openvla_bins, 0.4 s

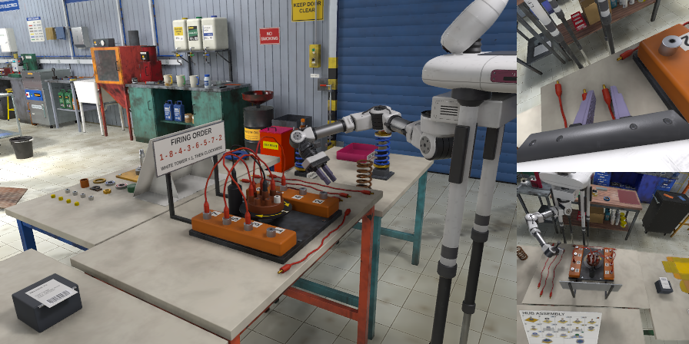R 292 32 1710, 57 77 -29, -72 30 -63, 28. Base. Camera 662, -4 -95 -31

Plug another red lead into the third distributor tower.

132 148 135 115 123 127 65 128 128 128
